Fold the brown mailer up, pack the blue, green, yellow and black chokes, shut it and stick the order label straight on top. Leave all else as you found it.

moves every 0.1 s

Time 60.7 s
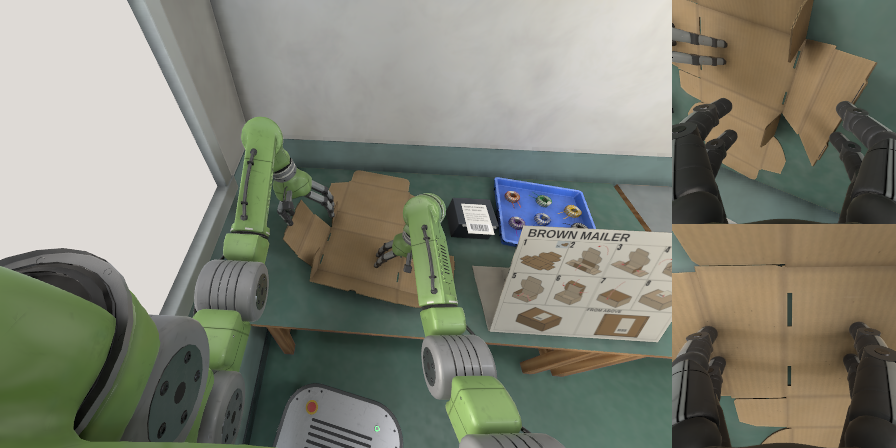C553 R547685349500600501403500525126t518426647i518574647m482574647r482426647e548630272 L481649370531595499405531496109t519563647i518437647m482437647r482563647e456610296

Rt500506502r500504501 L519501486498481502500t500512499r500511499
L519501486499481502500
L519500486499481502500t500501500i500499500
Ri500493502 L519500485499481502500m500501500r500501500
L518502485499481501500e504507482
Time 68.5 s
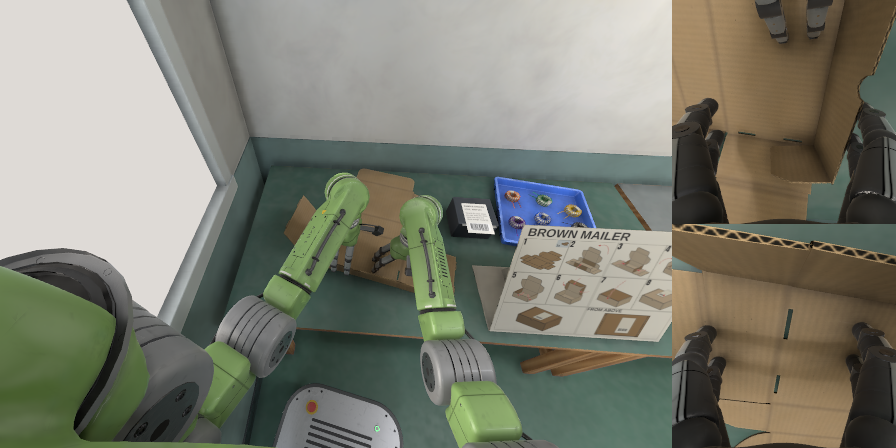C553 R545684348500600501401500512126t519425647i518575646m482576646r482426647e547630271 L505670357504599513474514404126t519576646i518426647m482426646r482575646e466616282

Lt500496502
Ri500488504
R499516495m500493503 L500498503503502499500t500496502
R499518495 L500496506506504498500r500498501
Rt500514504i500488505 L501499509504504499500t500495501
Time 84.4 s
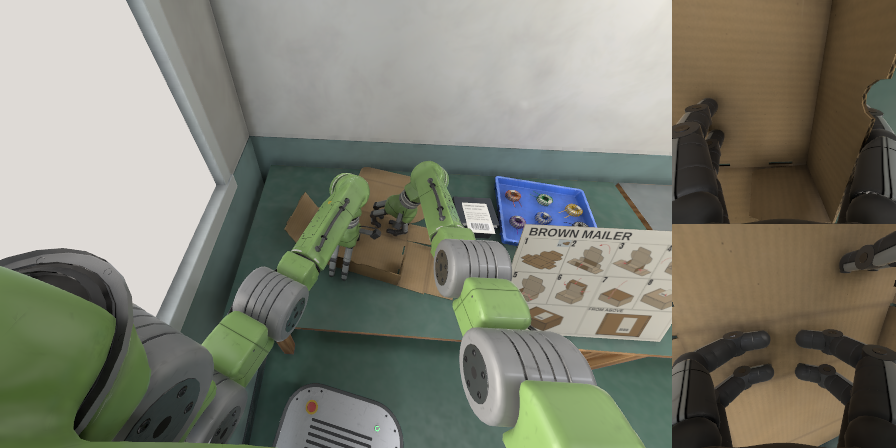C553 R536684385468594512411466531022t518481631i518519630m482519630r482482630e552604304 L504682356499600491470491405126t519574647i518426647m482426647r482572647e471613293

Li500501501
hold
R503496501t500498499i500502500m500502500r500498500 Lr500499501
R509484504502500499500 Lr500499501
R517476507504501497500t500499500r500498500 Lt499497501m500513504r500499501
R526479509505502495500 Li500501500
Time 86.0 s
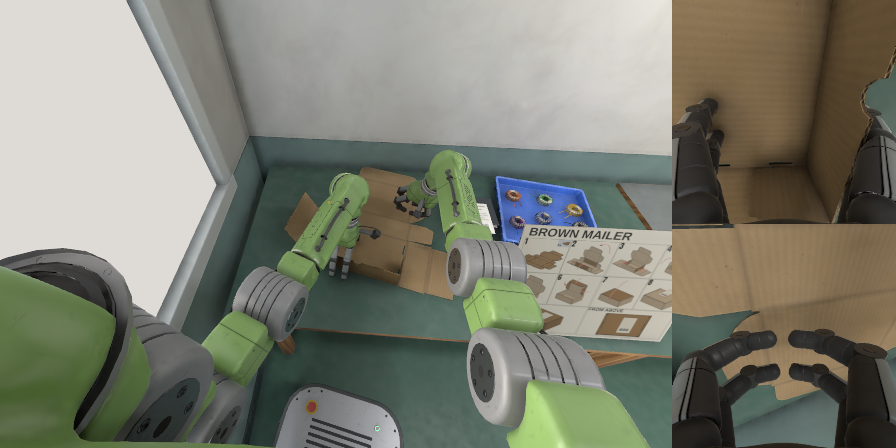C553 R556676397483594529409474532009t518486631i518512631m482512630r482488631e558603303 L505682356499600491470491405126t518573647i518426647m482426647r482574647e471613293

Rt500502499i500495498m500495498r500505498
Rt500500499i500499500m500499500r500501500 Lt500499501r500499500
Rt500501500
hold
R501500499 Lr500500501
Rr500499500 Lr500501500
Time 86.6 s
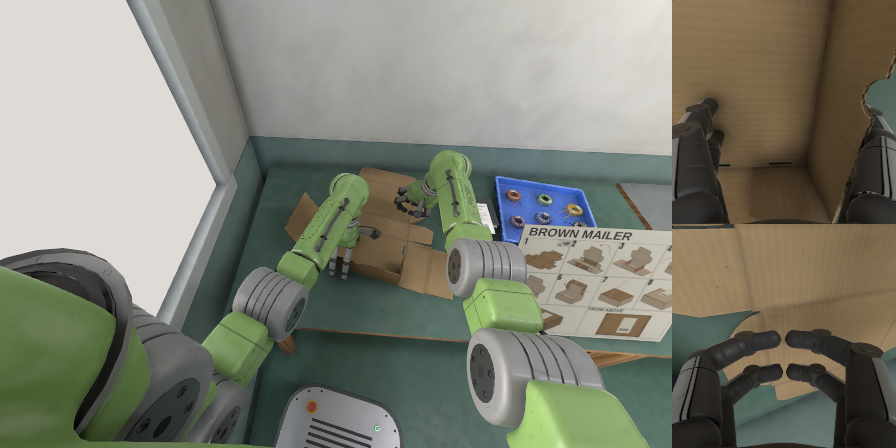C553 R557676397483594529409474532003t518490631i518509630m482509630r482491630e558603303 L504682356499600491470491405126t519574647i518426647m482426647r482573647e471613293

R500500500 Li500500499m500513504
hold
R500500499t500498500i500502500m500502500r500498500 Lt499497501
R507503488496499498500t500493500i500508500m500508500r500493500
R515506475492498496500t500487500i500513500m500513500r500487500 Lt499498501i500500501
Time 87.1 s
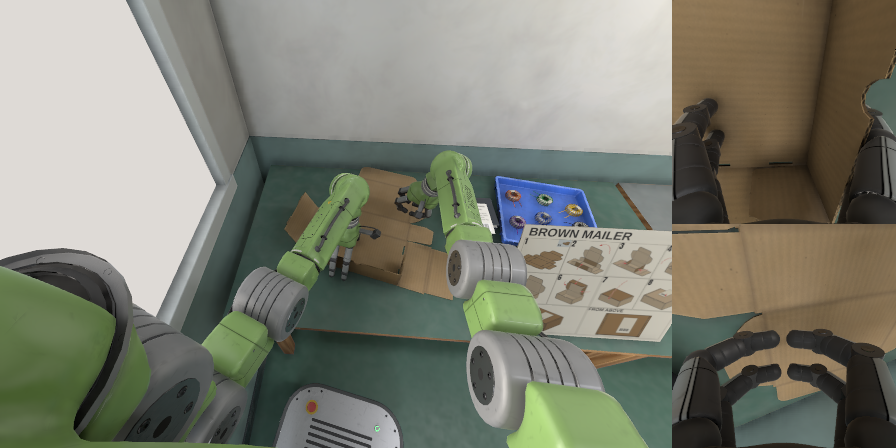C553 R558676395484595527409475532008t518488631i518512630m482512630r482488630e558604302 L505682356499600491470491405126t518574647i518426646m482426647r482574647e471613293

R520508467489498496500t500484501i500517500m500517500r500483500e505512490 Le501501504
R521509464488498496500t500485501i500515500m500515500r500485500 Lm500512503
R521509465488498496500r500490500
R520509466488498495500 Lt501497501
R513513477491499497500
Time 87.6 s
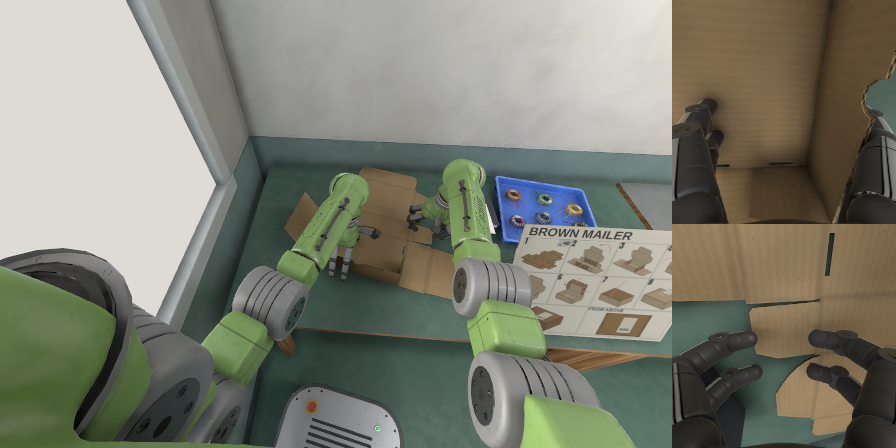C553 R569681376491599507406489532045t518469632i518530630m482530630r482470631e560610297 L504682356499600491470491405126t518575647i518426647m482426646r482574647e471613293

R504519490t500500499i500501500
R499516499 Lm500513505
R497511500
R496504502
R494502502
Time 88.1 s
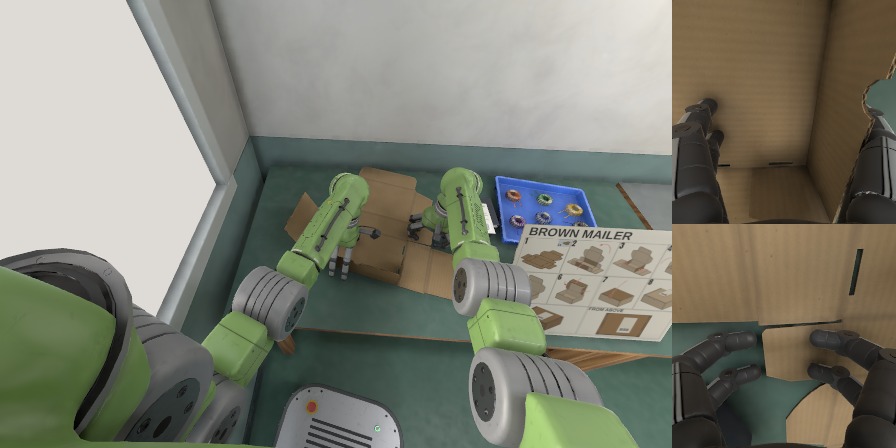C553 R569687374492600504406491533046t518469631i518531630m482531630r482469630e561610298 L504682356499600491470491405126t519574647i518426647m482426646r482574646e471613293

R492502502
R492501503
R493498502
R494494502500500500500t500502500 Li500501500m500514505
R495490502 Lr500498501
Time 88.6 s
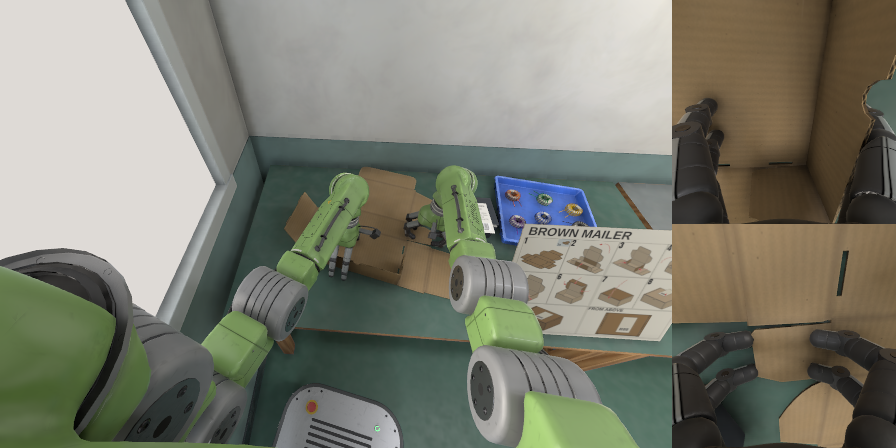C553 R567686375492600503406491532048t518466631i518531630m482531630r482466631e559609298 L504682356499600491470491405126t519574647i518426647m482426647r482574646e471613293

R494486502t500504499r500504499
R492484502501500503500t500505499r500505499
R490482503502500506500t500505499 Lm500513504
R488481504502500507500t500506499r500506499
R486482504502500508500
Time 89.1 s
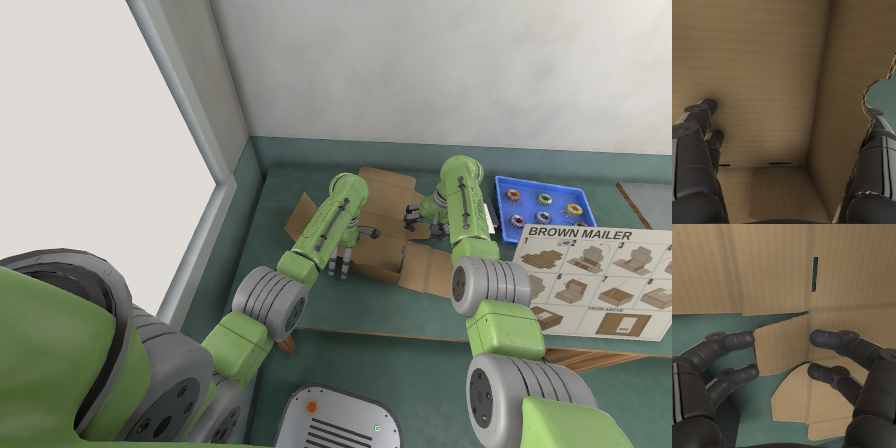C553 R564677376487599505406486532047t518467631i518531630m482531630r482467630e559608297 L504682356499600491470491405126t519574647i518426646m482426647r482574647e471613293

R488488503502500506500t500505499
R493496502r500504500 Lt499498501m500514504
Rt500502500
Rr500501501
Rt500500501r500500501 Li500501501
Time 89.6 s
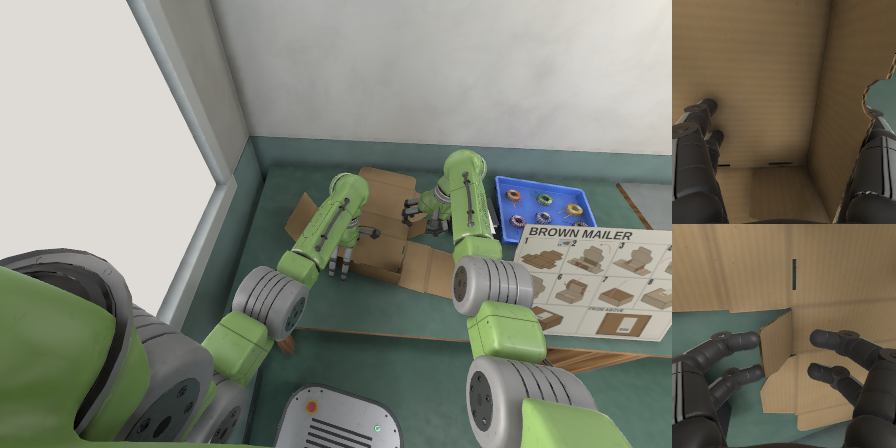C553 R561673377482598507407481532043t518472629i518531630m482531630r482472630e559607297 L504682356499600491470491405126t518574646i518426646m482426646r482574647e471613293

R494499501500500503500r500499501
R486492505501500506500t500499501r500499501 Lt501498501
R479488508503500509500
R475488509504500510500t500499501r500499501
R474492509503500508500t500499501r500499500
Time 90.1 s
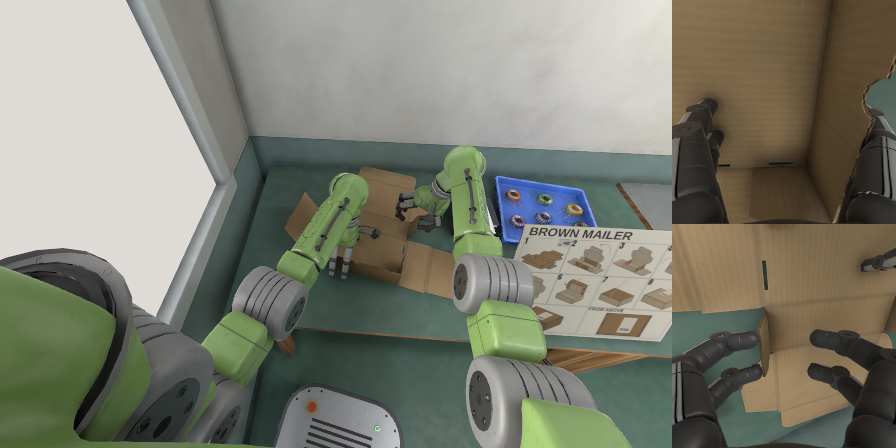C553 R555669379473596510409471531044t518471630i518531630m482531630r482470631e559606297 L504682356499600491470491405126t519575646i518426647m482426646r482574647e471613293

R474498509t500499501r500499500
R476504508t500502500i500498500m500498500r500502499 Li500502500
R480509507t500505499i500494499m500494499r500507498
R484513505t500505498m500494498 Lr500498501
R486516505t500504499i500495499r500506499 Lt500497501
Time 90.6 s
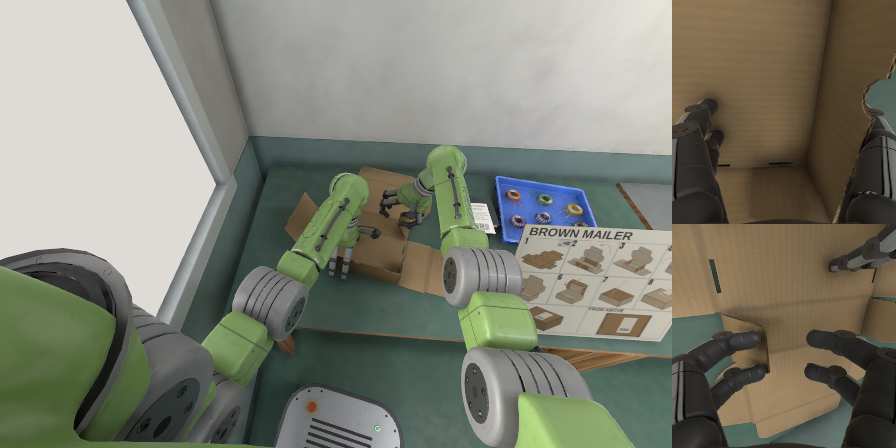C553 R542671384468594511411466530037t518473630i518527630m482526630r482475629e555604300 L504682356499600491470491405126t519575646i518426646m482426646r482574647e471613293

R488518504t500503499i500496499m500497499 Lm500514505
R489518503t500503500m500497500r500503500 Li500501501
R491517503t500503500i500496499m500496500r500504500
R493516502t500504499i500495499m500495499r500505499
R496514502t500505499i500494499m500494499r500506499
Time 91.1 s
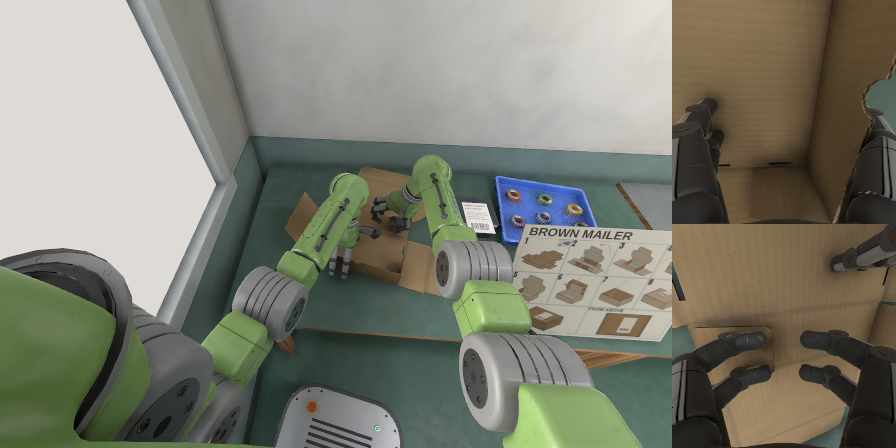C553 R537681385468594511411466530027t518478629i518521629m482521629r482480629e552604304 L504682356499600491470491405126t519573647i518426647m482426647r482574647e471613293

R498512501t500505499i500494498m500494498r500506498
R499507500t500505499i500494498m500493498r500506498
Rt500505499i500494498m500493498r500506498
R500500500t500506499i500494499m500493499r500506498 L500500500500500500500r500497501
Rt500505499i500493499m500494499r500506499
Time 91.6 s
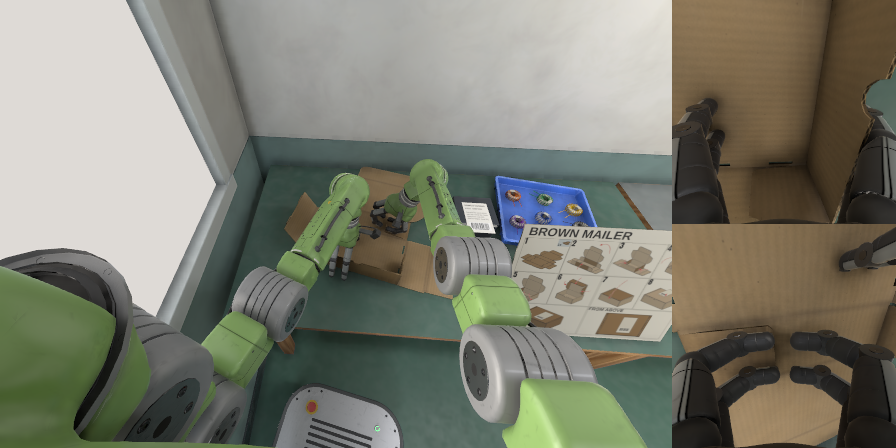C553 R536683386468594511411466530011t518486627i518512626m482512626r482489626e552603305 L504681356499600492470492405126t519573647i518426647m482430648r482574647e471613292

Rt500504499i500494499m500495499r500505499 Lt499499501
Ri500495498m500496498 Li500499500m500499500
Rt500502499m500497498r500503498 Lm500497498r500499500
Rt500494504i500509505m500509505r500491505 Lt500499500m500495498r500500501
R500501497t500490505i500513506m500512506r500488505 L499505497497500501500m500495498r500501500
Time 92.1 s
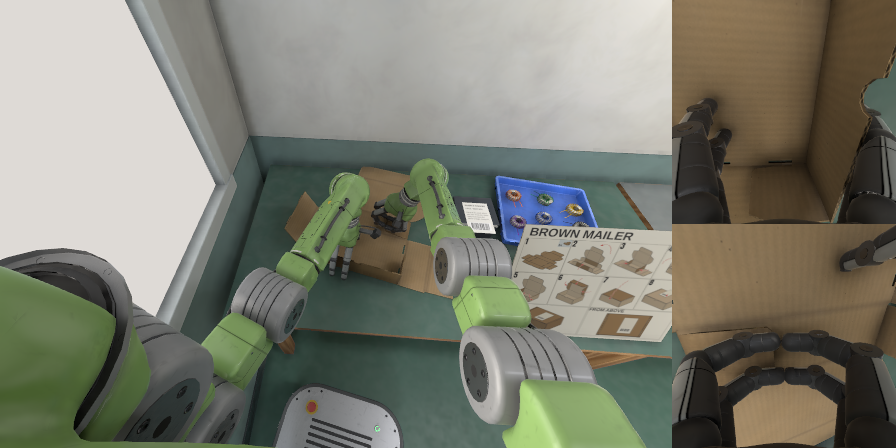C553 R536683386468594512411466530002t518489627i518507625m482508625r482492626e552603304 L504681356499600492470492405126t518573647i518426647m482433649r482572647e471613292

R499503497r500486505 L499508494495500501500m500494498
R499503497499500501500t500494502r500492502 L498509493494501501500m500494498
Rt500495502r500497501 L499510494495501501500m500494498
Rt500495502r500498501 Li500501500
Lt501500500
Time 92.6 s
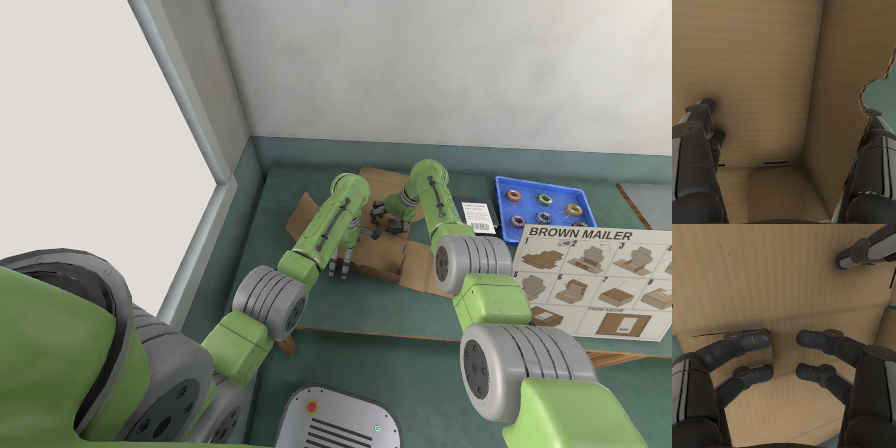C553 R536683386468594511411466530021t518482630i518519630m482519631r482482630e553603305 L504681355498599490470490405126t518573647i518424647m482427647r482573647e471612293

Rt500496503r500498502 Li500502500m500497499r500500499
Lm500496499
Rr500498502 Li500502500
Lr500501500
hold
R501505498t500496503r500497502 Lm500495498
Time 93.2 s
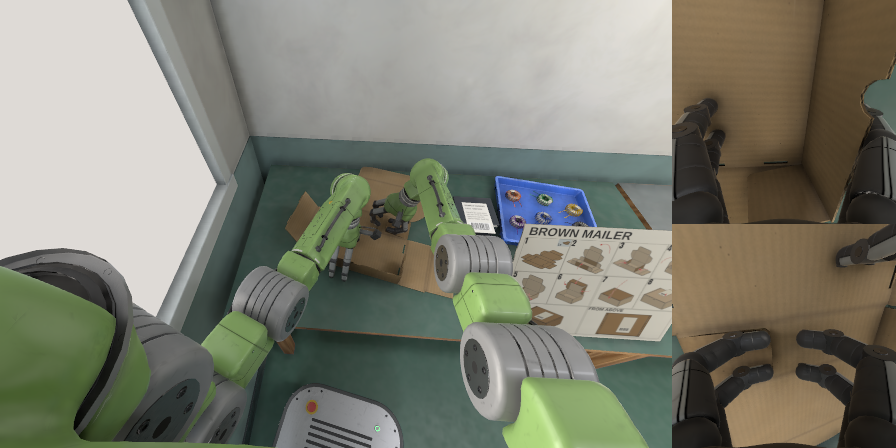C553 R536683386468594511411466531022t518481630i518519630m482519631r482481630e553602306 L505681356498600491470490405126t519573647i518426646m482427647r482574646e471612293

R505498499501500499500t500494503i500502500m500502500r500495502
R511486502502500498500t500493503r500494502
R519478508504501497500m500502500r500497500
R527479512506502496500t500498500r500501499 Lt499498501i500500501
R532488514506503494500t500502499 Lm500494498
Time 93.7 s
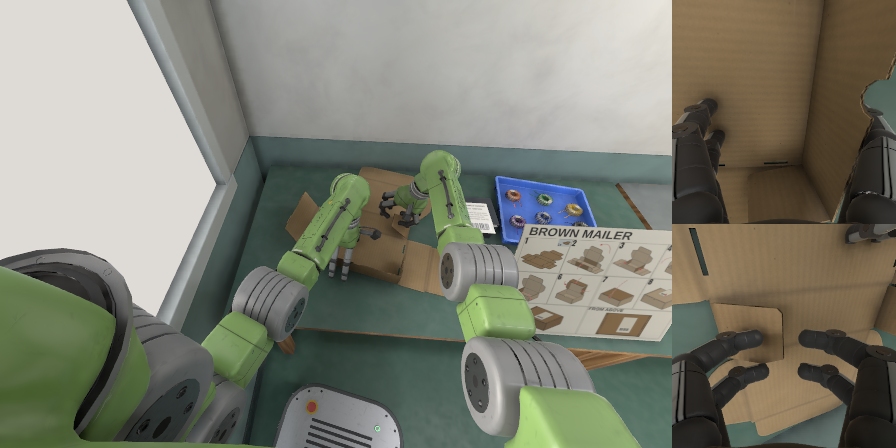C553 R545675389473595518410469530030t518474633i518521631m482521631r482477631e555604302 L504681355498600491470490405126t518573647i518426646m482427647r482574646e471612293

R534495516507503493500t500504498 Lr500499501
R531500517507503494500t500508498i500495500m500495500r500506499
R524505515506502495500
R513505512505502496500i500495500m500495500r500505500 Lr500499500
R501503506t500503500i500495500m500495500r500505500
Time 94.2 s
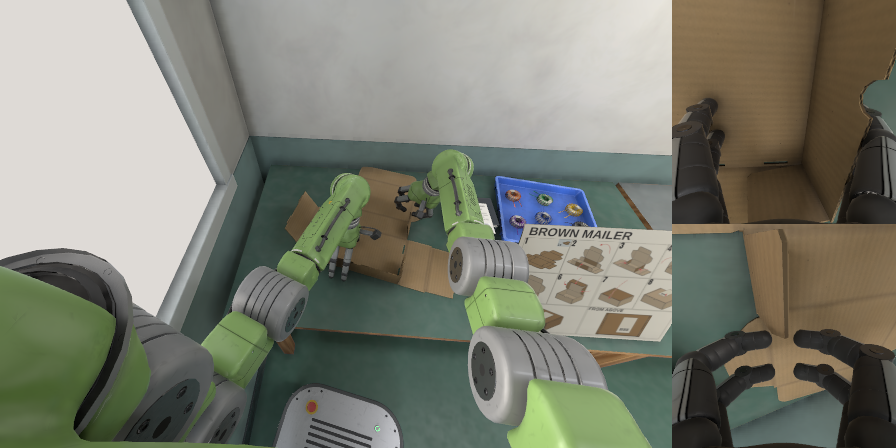C553 R557676396482594528409474531018t518482631i518516631m482517631r482483631e558603304 L504681355498600490470490405126t518573647i518426647m482427647r482574647e471612293

R495501502i500495500m500495500r500505500
R496500501t500503500i500495500m500495500r500505500 Lt501499500i500500499
Rt500504500m500496500r500504500
Rt500504500r500503500 Lt501500500
Rt500504500i500499500 Lm500494497
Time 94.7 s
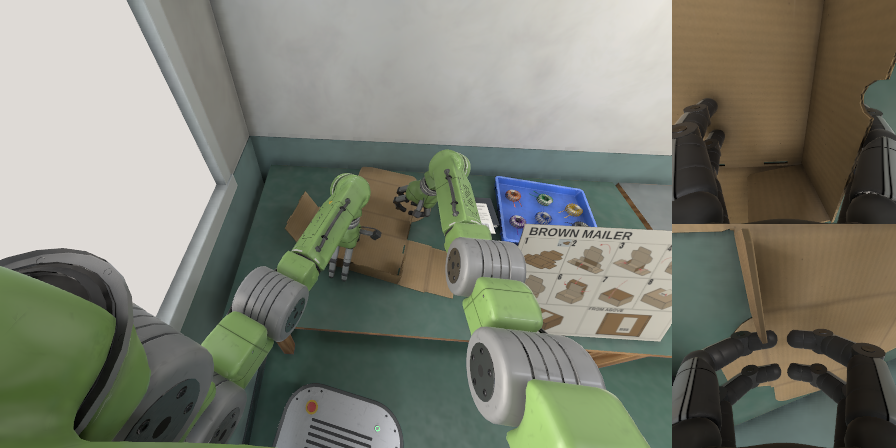C553 R556676397483594529409474531007t518488631i518511631m482510631r482489631e557603304 L504681355498600490470490405126t519573647i518426646m482426647r482574647e471612293

R500501501t500501498i500496498m500496498r500504498
R498502502t500504496i500491495m500491495r500509495 L499511498t500499501i500500501
R497502502t500501499i500498499m500498499r500502499 L500512499
R496497497499499500500t500501502i500503502m500503502r500497502 Lt499498501
R496491491 Lm500493498
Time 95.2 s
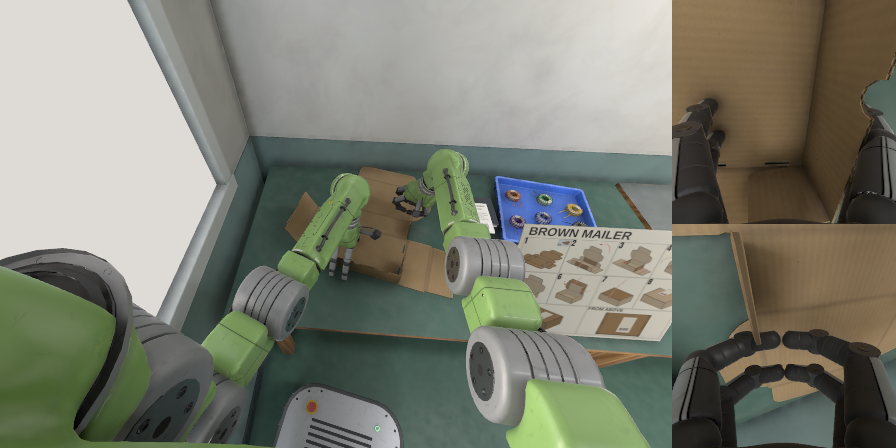C553 R555675397483594528408474531002t518490630i518508630m482508630r482492630e557603305 L505682356498600491470491405126t519574647i518426647m482427647r482574646e471613294

R495488486498500501500
R493487481497500501500m500501500 L499512497
R491487478496499501500 Lm500494498
R490489475496499501500t500501499 Lm500496498
R490492473496499501500 Li500502500
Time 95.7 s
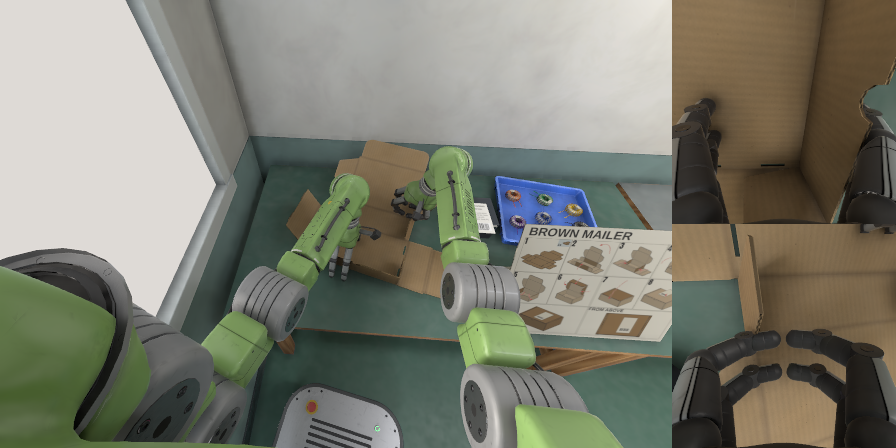C553 R551668386481595524408474531004t518490631i518510631m482510631r482490631e555609295 L505682356499600491469491406126t518573647i518424646m482423646r482574646e471613293

R490496472496499501500
R491501474 Li500503501m500499500
R492505476497500501500 Li500504501
R492507477 Lm500500501
R492508479t501499501 Lt501499500i500505502m500501500
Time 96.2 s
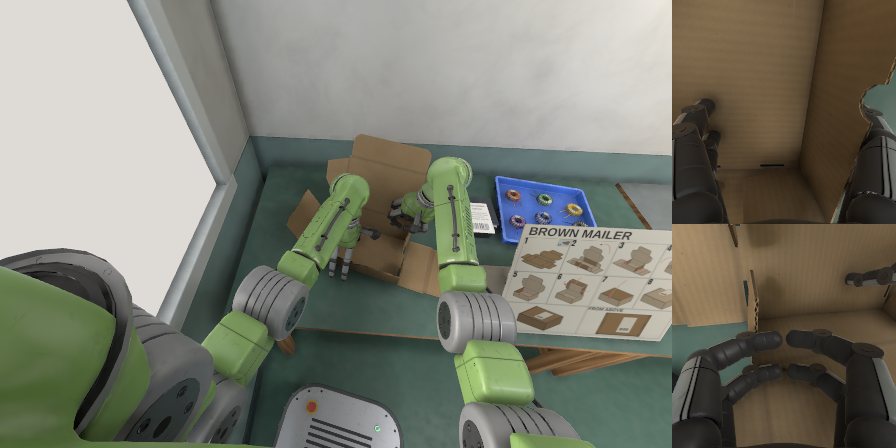C553 R547667374481596520408475531002t518491630i518510631m482510631r482490631e553615286 L505682356499600490469491406126t518573647i518425645m482423646r482574646e471613294

R492508478499500501500 Lm500502500
R492506476498500501500t501498502
R492506475496499502500t500498502 Lt500499501i500505502m500503501
R493505476494498503500t500498502 Lm500504502
R493505476492498503500t499499500 Lt500498501i500506503
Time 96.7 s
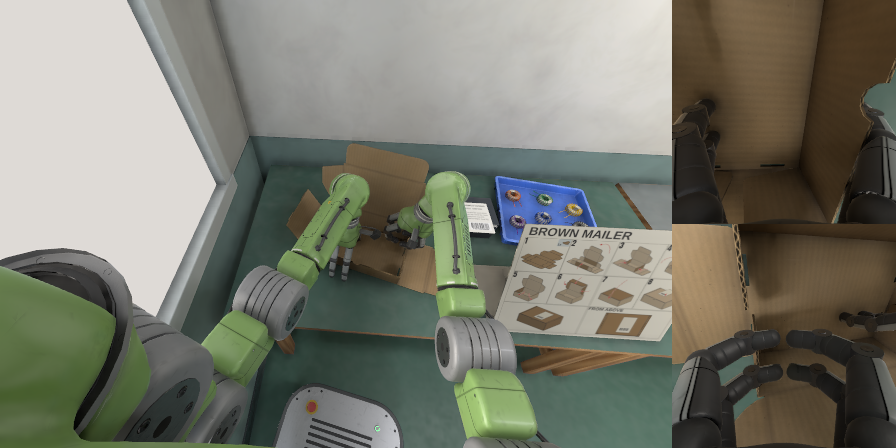C553 R543669361478596514408475531004t519489631i518510631m482510631r482491630e552619277 L505682356499600490469491405126t519575646i518424646m482422645r482574646e471613294

R494506478492498503500t500500499 Lm500505503
R496510485 Lm500506503
R500513493t500501500 Li500507503m500507503
R505518495498500501500
R507521495t500498502r500496502 Lt499499501m500507503
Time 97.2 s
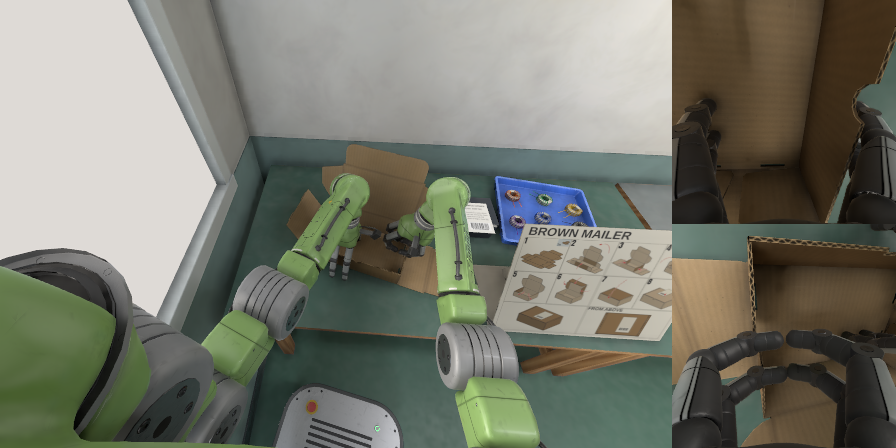C553 R543671356477597510408475530001t518493629i518510631m482510631r482496626e552620275 L505682357499600491469491405126t519572647i518425646m482423645r482574646e471613294

R505520496r500493505 Lt500501500m500508503
R502518498t500496503r500490507 Lt500502499m500509503
Rt500495504r500489509 Li500508503m500510504
Rt500495505r500487510 Li500509503m500510504
Rt500495505r500486511 Lm500511504
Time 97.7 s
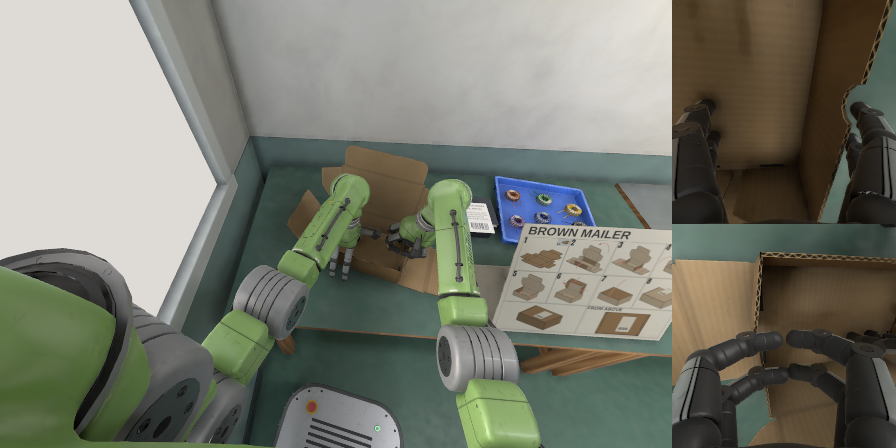C553 R544671356478597510408476531002t518491629i518510631m482511631r482496626e552620274 L505682357499600491469491405126t519574647i518424646m482423645r482574646e472613295

Rt500495505r500484511 Li500509503m500512504
Rt500495504r500484511
Rr500483510 Li500510503m500513504
Lm500513505
Rr500484509 Lm500514505
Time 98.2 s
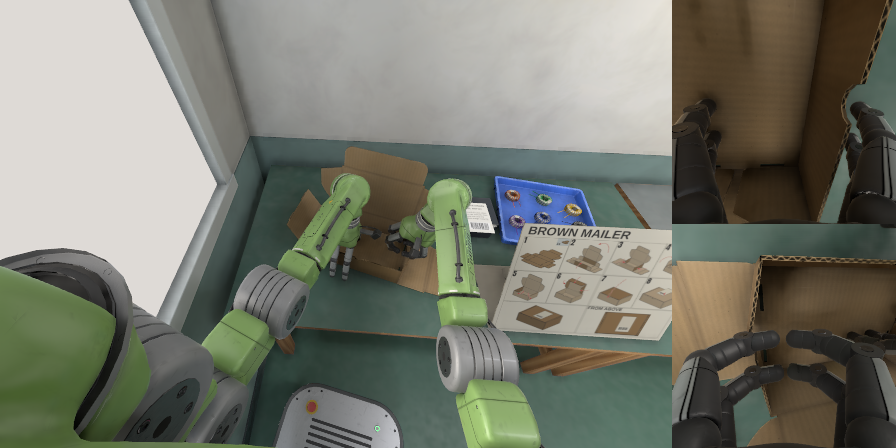C553 R544671356478597510408476531005t518489632i518510631m482510631r482492629e552620274 L505682357499600491469491405126t519574647i518425646m482423645r482574646e472613295

Rr500484509 Li500510504
Rr500485509 Lm500514505
Rt500498502r500486509 Li500510504m500515505
Rt501498501
Rr500493506 Lm500515505
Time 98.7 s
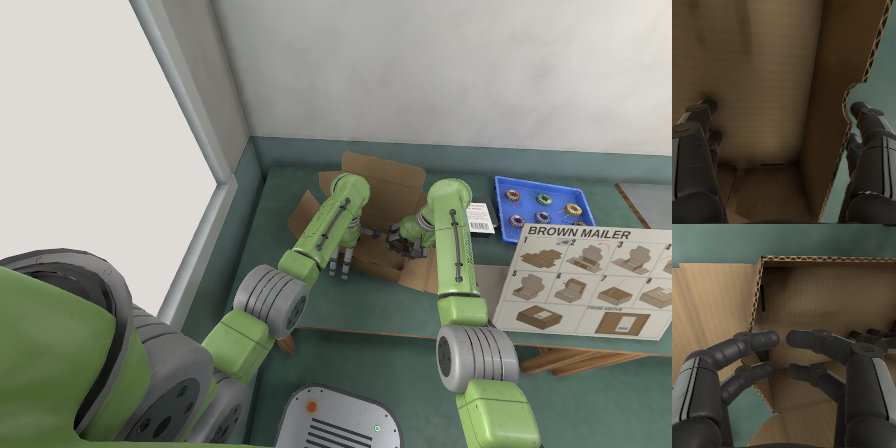C553 R544671356479597510408477532005t518489631i518510631m482510631r482481635e552620275 L505682357499600491470491405126t519574646i518426647m482424646r482574646e472613295

Rt501499501r500497503 Lm500515505
Rr500503501 Lm500515505
Rt500500501i500498499m500498499r500508496 L498511496t500499500i500508502m500513504r500499500
Rt500503499i500495497m500495497r500513492 L498500495t500493500i500508500m500511501r500493500
R496517498t500504498i500492496m500492496r500516490 L497485494t500488500i500512500m500514501r500488500
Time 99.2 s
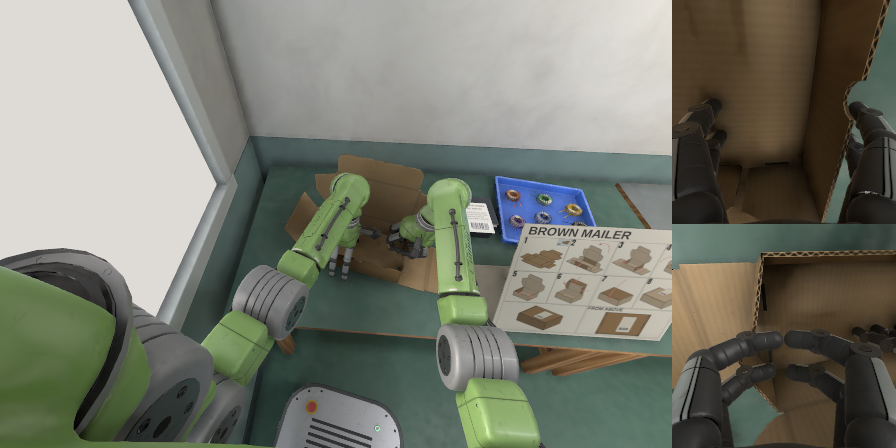C553 R544672356479597509408477532000t519492628i518508630m482509630r482484632e552620274 L505681356499600490470490405126t519572647i518430647m482429647r482572647e471612294

R496516497t500503499i500492496m500492496r500513493 L497468495t500489500i500510499m500511500r500488500
R497513496i500495498m500496498r500505499 L497455497498503500500t500491500i500509499m500509499r500489500
Rt500500502i500497499m500499500r500501502 L496458498499508498500t500494500i500510499m500509499r500489500
Rt500498502i500499499m500500501r500500502 L496467502501514497500t500495500i500511500m500510500r500489500
Ri500499500m500501501 L495478504502517496500t500495500i500511500m500511500r500489500
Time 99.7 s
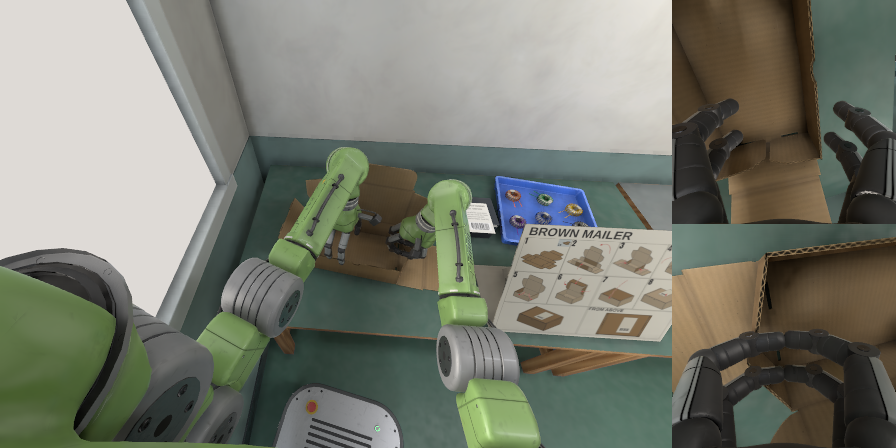C553 R544672355477597509408476531000t518494627i518507629m482506629r482493627e552620273 L503661355500599490456491411091t519556647i518449647m482448647r482551647e470604292

Rt500497502i500501500m500501500r500498502 L494484506502518495500t500493500i500505500m500505500r500496500
Rt500497503m500501500r500497503 L494488506502518495500t500492500i500505500m500504500r500495500
Ri500501500m500501500 L495489506502518495500i500501500m500501500r500499500
L495490505502518495500t500493500i500518498m500518498r500482498
Rt500497503r500497503 L495491506503518495500t500501500i500501500m500502500r500498500
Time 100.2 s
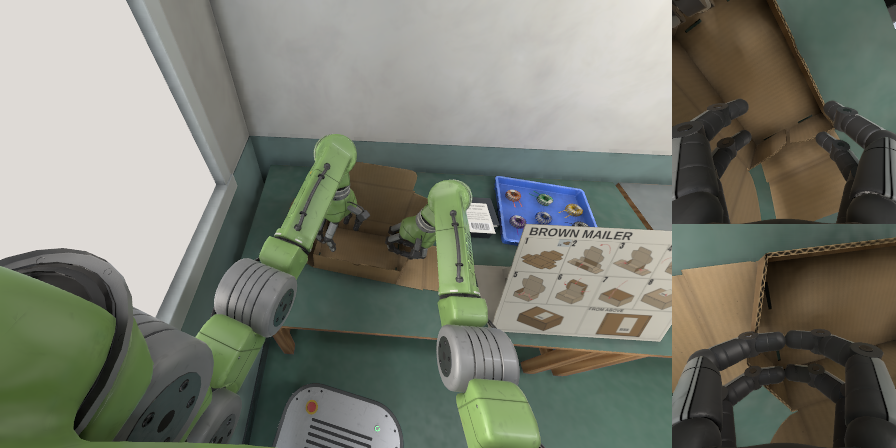C553 R544672355477597509408476531000t518494627i518509630m482508629r482493627e552620273 L500655358506600493429499430069t519546647i518461646m482461646r482539646e468603292

Rm500501500 L495492506503518494500t500501500i500501500m500501500r500499500
L495492506502518495500t500499500i500492501m500492501r500507501
Re501504498 L494492507502518495500i500496500m500496500r500504500e496504504
Ri500500501m500501501r500496503 L494492507503518495500
L492492507503518495500
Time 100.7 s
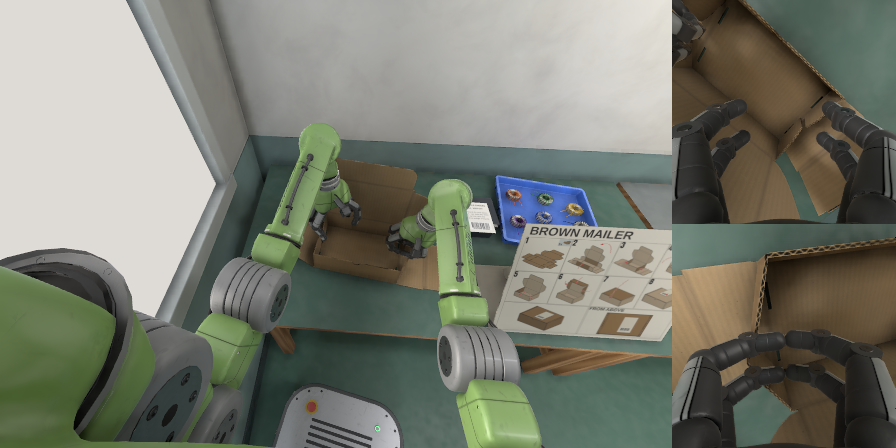C553 R544672355477597509408476531000t518494627i518509630m482509630r482493627e552620273 L498650361513599494411509454074t519545647i518455647m482455647r482545647e465604293

L491492507503518495500
L488494508503518496500
L486494509503518496500
L480496511502518496500
L473499512502518498500
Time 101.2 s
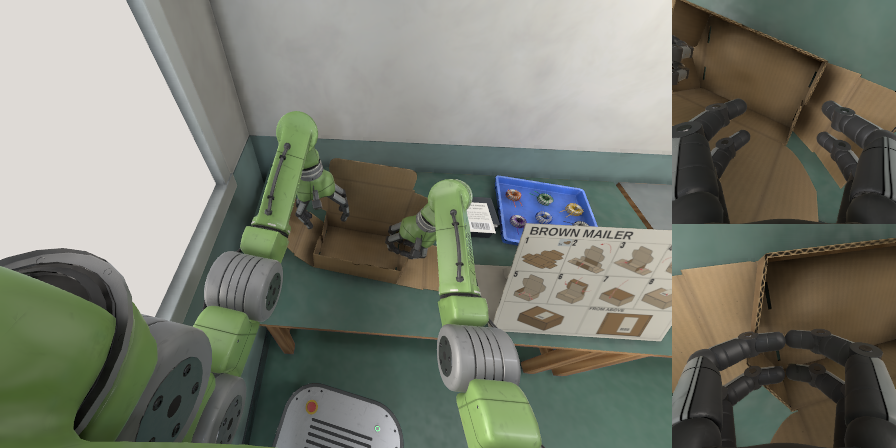C553 R544672355477597509408476531000t518494627i518509630m482509630r482493627e552620273 L489647366520598493402519490074t519545647i518455646m482455647r482545647e462604297

L466502514503516499500
L461505515503514500500
L459506515503512501500
L459506515503512502500
L458506515503512502500
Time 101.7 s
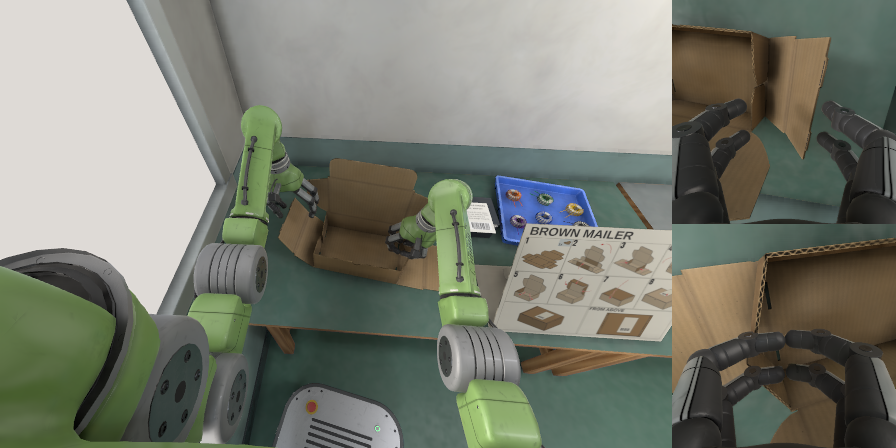C553 R544672355477597509408476531000t518494627i518509630m482509630r482493627e552620273 L468649374518598493403519516074t519545647i518455646m482455647r482545647e456605303

L458507515503513501500
L459507515503513501500
L459506515503512502500
L471504511502508502500
L488502504
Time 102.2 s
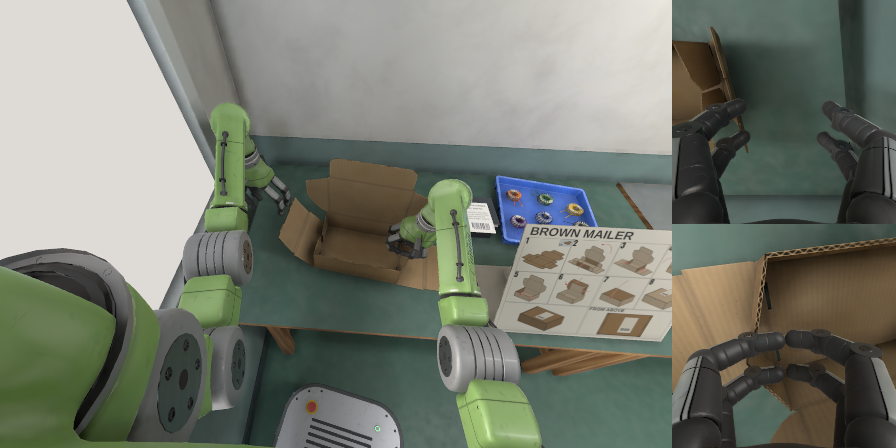C553 R544672355478597509408476531000t518494627i518509630m482509630r482492627e552620273 L449653381515599494408517535074t519545647i518455646m482455647r482545647e448607310

L499500500
hold
hold
L501500500500500500500
L498499496500499500500
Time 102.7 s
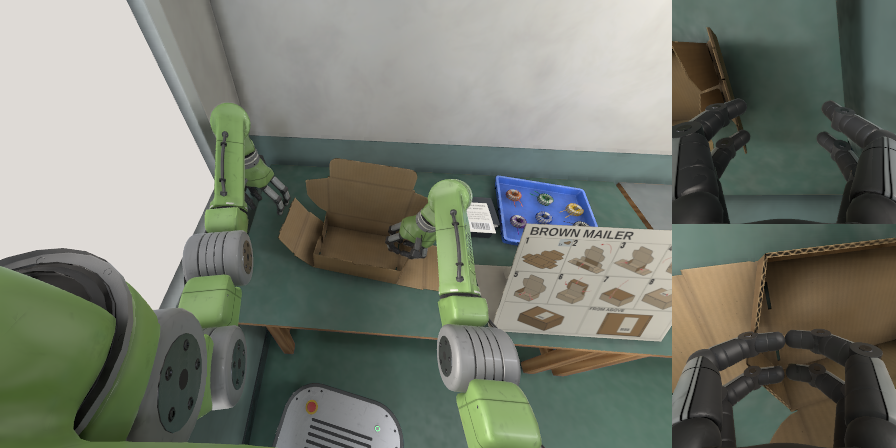C553 R544672355477597509408476531000t518494627i518509630m482509630r482492627e552620273 L449652381515599494408516535074t519545647i518455646m482455647r482545647e448607310

R498514496e501508498 L492498482500495499500
Re501510498 L487499470500491499500e496502470
L487507470500491499500e497505470
L490517477499493499500
L495530488499496500500
